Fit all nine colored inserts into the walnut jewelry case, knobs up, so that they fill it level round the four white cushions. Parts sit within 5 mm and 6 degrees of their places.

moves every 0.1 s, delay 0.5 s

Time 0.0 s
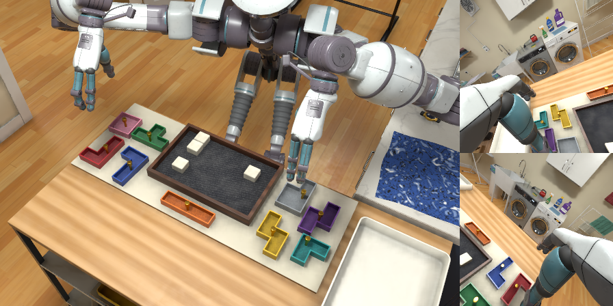C550 R410702479500600500474500403119t521486652i530630654m506630655e360709585 L545702423501600499526500597119t521514652i530370654m506370654e653698470

hold
B497497500
B488491500
B476483500
B467475500
B461471500
B460470500
B463473500
B472479500
B483487500
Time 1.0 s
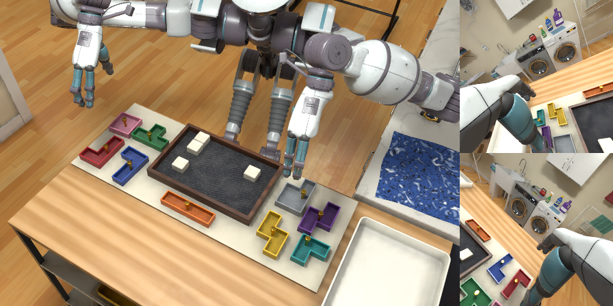C550 R407703485500600501474501403119t521486652i530630654m506630655e358709590 L542703429500600500526500597119t521514652i530370654m506370654e651699476

hold
hold
hold
hold
hold
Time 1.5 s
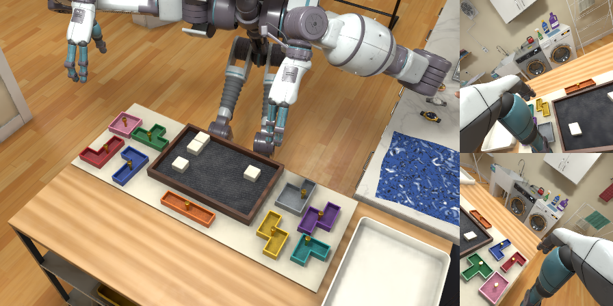C550 R398702509501600500474500403119t521486652i530630654m506630655e349709613 L533701453501600499526501597119t521514652i530370654m506370654e642698498

hold
hold
hold
hold
hold
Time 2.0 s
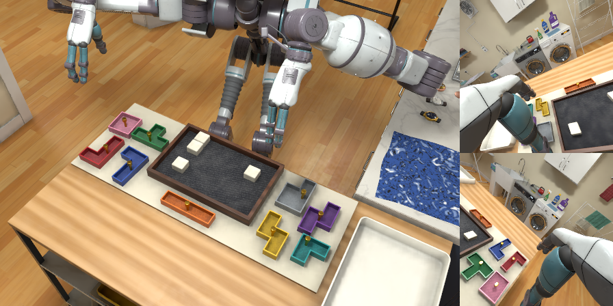C550 R398702508500600500474500403119t521486652i530630654m506630655e348709614 L533702452500600500526500597119t521514652i530370654m506370654e641698499

hold
hold
Li501500500m501500500
Li503500500m502500500
Li503500500m503500500
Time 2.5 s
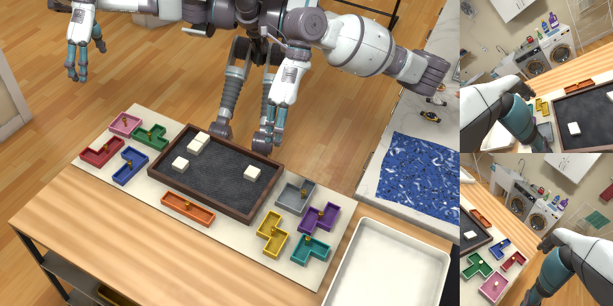C550 R398702508500600500474500403119t521486652i530630654m506630655e348709614 L533702452501600499526500597119t521514652i530370654m506370654e641698499

hold
hold
hold
hold
R496499497 L503503497500501500500i501503501m500501500
R491498494 L506506494500502500500t500496501i501507501m500504500
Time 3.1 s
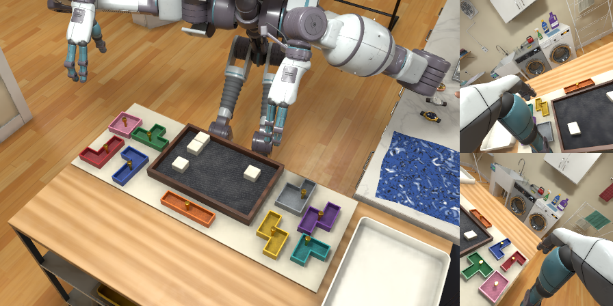C550 R398702508500600500474500403119t521486652i530630654m506630655e348709614 L533702452501600499526500597119t521514652i532371654m508370654e641698499

R485496488 L511511489500503500500t500493501i500510501m500508500
R479494484 L514516485500504500500t500490501i500510500m500510500
R471492479 L519522480500505500500t500490500i500510499m500510500
R465490475 L523526477500506500500t500490500i500510500m500510500
R464489473 L526527475500507501500t500490500i500510500m500511500
R465490474 L526528474500508501500t500489500i500510500m500511500
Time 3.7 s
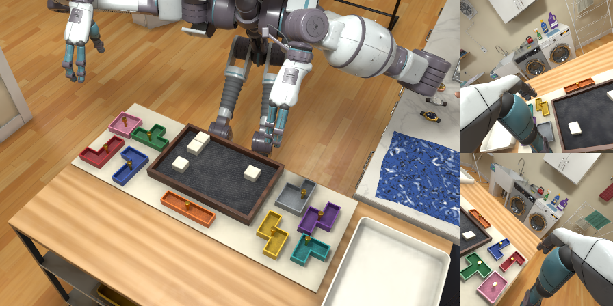C550 R396702507500600500474500403119t521486652i530630654m506630655e348709614 L534703451501600499528500596119t522513652i534374655m509371654e642700500

R470492478 L526528474500507501500t500489500i500511500m500511500
R476493483e502495491 L526528474500507500500t500489500i500511500m500511500
R484495489 L526527475500507500500t500489500i500511500m500511500
R490496494 L526527475500507500500t500490500i500511500m500511500e511509511
R496498497 L526527475499507501500t500491500i500511500m500511500e510507511
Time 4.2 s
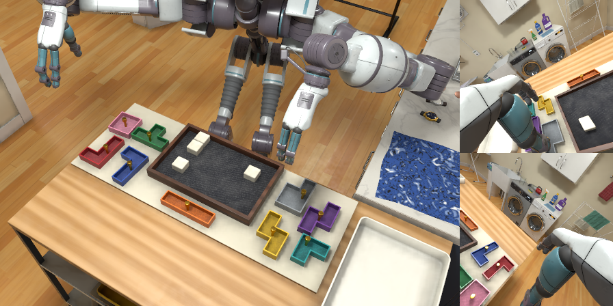C550 R381697496501600501474501403119t521486652i530630654m506630655e349709607 L545714441501600500537500593087t522497653i534391655m509388654e651708506

R499500499 L525528475499507501500t500491500i500505500m500511500
L520532480500506500500t500491500i500505500m500505500
R500501500 L514536486500504500500t500491500i500504500m500505500
L507532493t500498499m500502499
L503527497t501488497i499508498m500509498
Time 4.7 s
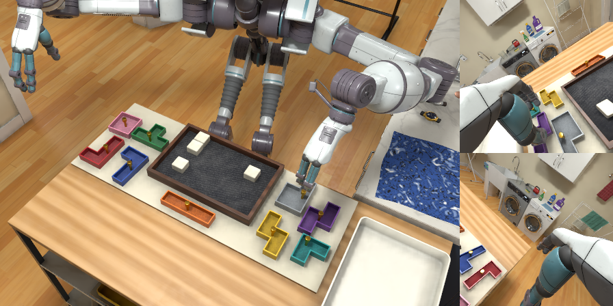C550 R369694487501600501474501403119t521486652i530630654m506630655e350707602 L558729427501600500550499587052t522480653i534409655m509405654e658715513

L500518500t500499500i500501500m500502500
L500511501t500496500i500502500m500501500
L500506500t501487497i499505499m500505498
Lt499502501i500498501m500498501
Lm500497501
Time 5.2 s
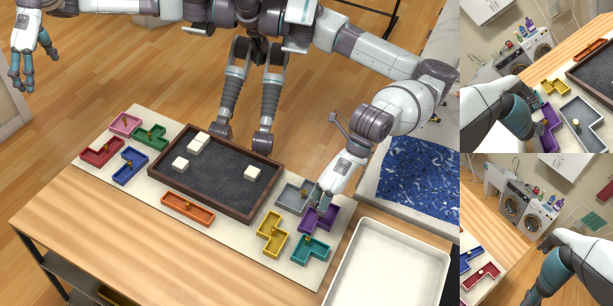C550 R369694487500600500474500403119t521486652i530630654m506630655e350706602 L568746418500600500558500582030t522468653i534418655m509416654e662721517

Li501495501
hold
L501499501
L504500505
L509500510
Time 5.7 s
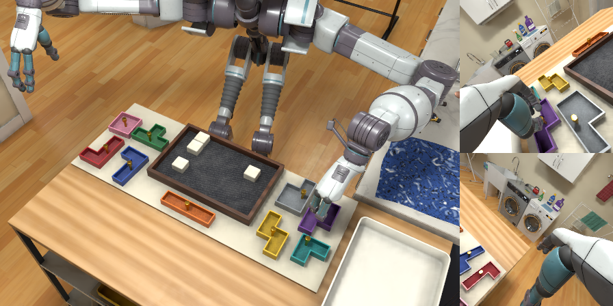C550 R369694487500600500474500403119t521486652i530630654m506630655e350706602 L568752418500600500557500582013t523457651i533424654m509422653e662722517

L515500517
L519499521
L517499518
R500500500 L511500512
L504501506
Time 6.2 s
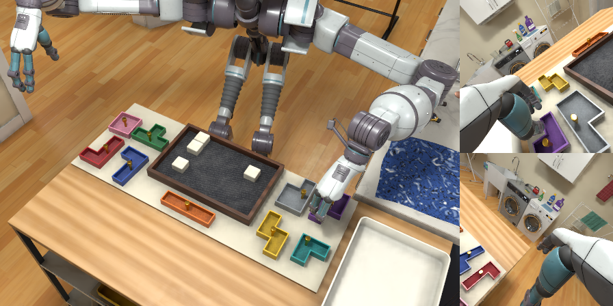C550 R369694487500600500474500403119t521486652i530630654m506630655e350706602 L568751419500600500557500582027t521466653i534419655m509418654e663722518

hold
hold
hold
L501508500t500497500i500502500m500501500
L501516500t500494500i500506500m500504500
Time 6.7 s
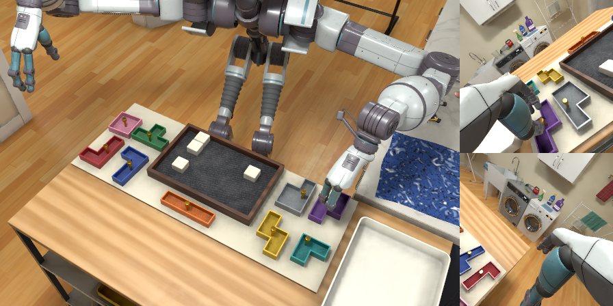C550 R369694487500600500474500403119t521486652i530630654m506630655e350706602 L576751427500600500557500582027t521466653i534419655m509418654e670721528

L501517500t500494500
L500512500t500495500i500506500m500504500
L500506501t500495500i500506500m500504500
Lt500495500i500506500m500504500
Lt500495500i500506500m500505500
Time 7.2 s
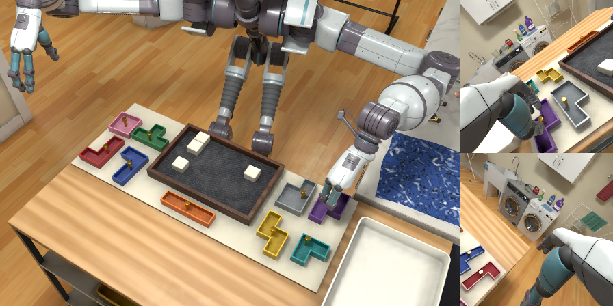C550 R369694487500600500474500403119t521486652i530630654m506630655e350706602 L576752428500600500557500582026t521465653i534419655m509418654e670722528

Lt500495499i500507499m500505500
Lt500500499i500502499m500505500
Lt500497499i499502499m500500499
Lt501493498i499502499m500501499
Lm500500499
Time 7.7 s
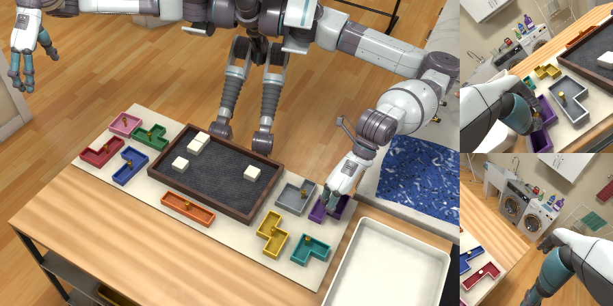C550 R369694487500600500474500403119t521486652i530630654m506630655e350706602 L577758428500600500557500582010t521457653i534429655m509425654e671723529

L500500500m500502499
Li499503499
hold
hold
L500495500m500503499
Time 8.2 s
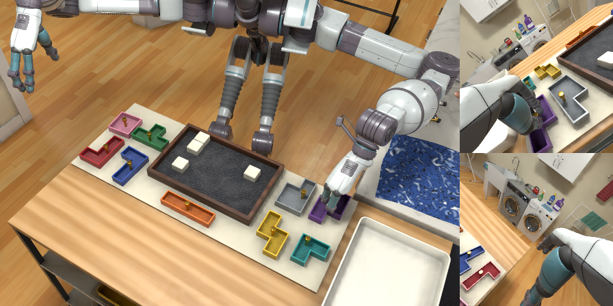C550 R369694487500600500474500403119t521486652i530630654m506630655e350706602 L577758428500600500557500582005t521455653i534432655m509428654e671723529

L500488500
L500477500
L497468500500499500500e496491493
L482466504500492500500t501493498i500504499e491491486
L464471508500484500500m500504498e484493477
L448483511500477499500e476494468
L439494513499472499500
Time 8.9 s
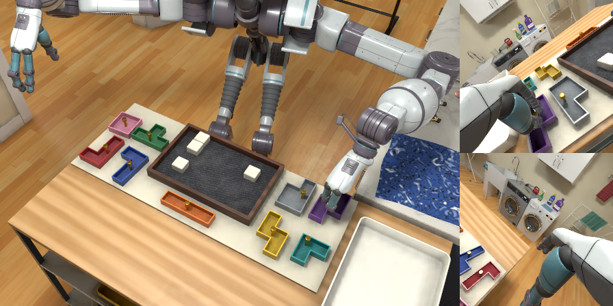C550 R369694487500600500474500403119t521486652i530630654m506630655e350706602 L577756428500600500557500582004t521454653i533432655m509427654e671722529

L435500514499470499500
L435502515499470499500
L435501515499470499500e437494447
L434501515499470499500e429487449
L434501515500470499500e424470455
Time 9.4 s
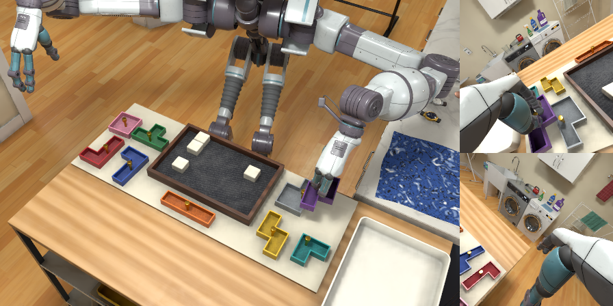C550 R369694487500600500474500403119t521486652i530630654m506630655e350707601 L564741431500600500539500592002t521453653i534434654m509427654e664719520

L434500515500470499500e418452463
Re500501501 L435499515500470498500e415441473
L435500515500471498500e412437483
L438500514499471499500e412440493
L442500513499473499500e413443503
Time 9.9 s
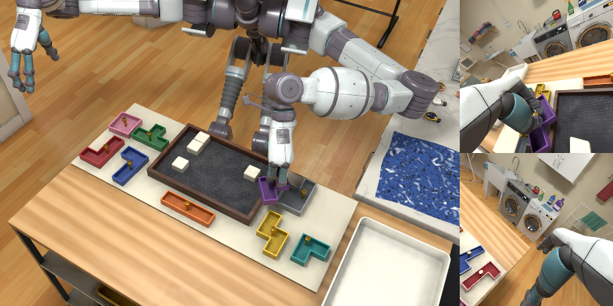C550 R369694487500600500474500403119t521486652i530630654m506630655e350707602 L530741438500600498485502599002t522453653i534434654m509427654e635715493

L452502511500477499500e426456508
L464506508500483500500e443469510
L480510504500490500500e467484507
L492510501e485492504
L499507500500499500500e496496502
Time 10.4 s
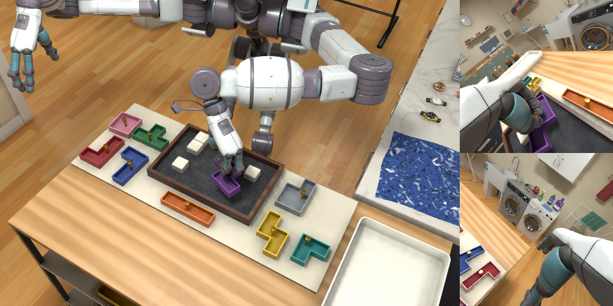C550 R369694487500600500474500403119t521486652i530630654m506630655e350707602 L496742445502600498436503577002t522453653i534434654m509427654e591687480

Lt500494498i499501499
Lt500495499i499501500
Lt500496499
hold
L499502500499499501500m500503499e499498501
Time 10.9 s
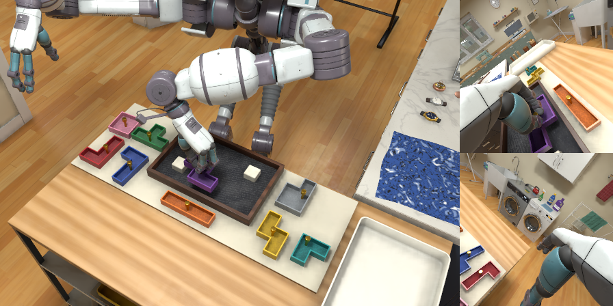C550 R369694487500600500474500403119t521486652i530630654m506630655e350707602 L479746448504600499418504557002t522453653i534434654m509427654e565672484

L498504500498498502500e497493503
L498503500498499501500e496491504
L499502500e497492504
L500504501m500504498e498494503
L500505500e499498501
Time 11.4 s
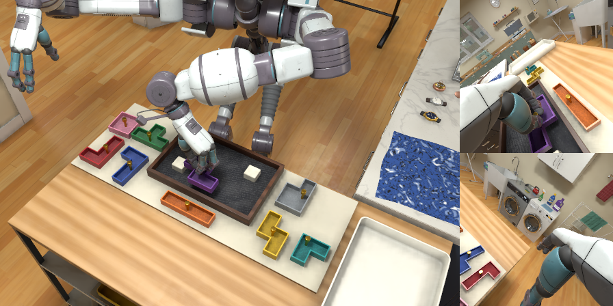C550 R369694487500600500474500403119t521486652i530630654m506630655e350707602 L479746449504600498418504557003t522454653i534433655m509427654e564672484

L500504500
L500505500
L500505500
L500506500
L499506500
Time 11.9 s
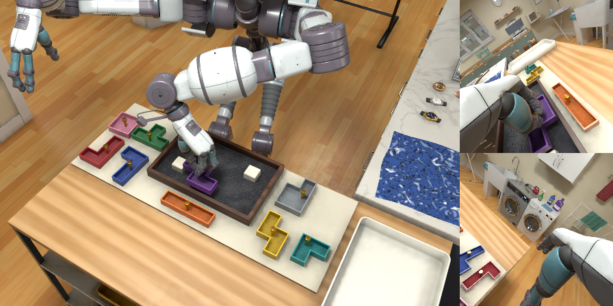C550 R369694487500600500474500403119t521486652i530630654m506630655e350707602 L479748448502600496417504555003t522454653i534433655m509427654e563668485

L499506499
L499505499
L500505500t499495498
L500506500t500494498
L500506500i499502499m499504498
